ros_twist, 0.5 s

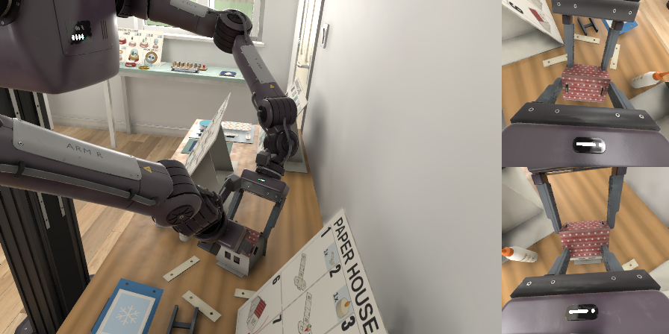R 471 -88 818, 23 60 -77, 94 -35 0, 60. L 492 -36 828, -22 -61 -77, -94 34 0, 87. Base. Camera 568 -611 1280, -12 88 -46, 98 18 8

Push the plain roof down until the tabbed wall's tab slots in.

right_twist: {linear: {x: -0.010, y: -0.029, z: 0.039}, angular: {x: 0.00, y: 0.00, z: 0.00}}
right_gripper: {position: 0.060}
left_twist: {linear: {x: 0.001, y: 0.000, z: 0.000}, angular: {x: 0.00, y: 0.00, z: 0.00}}
left_gripper: {position: 0.082}
cmd_vel: {linear: {x: 0.000, y: 0.000}, angular: {z: 0.002}}
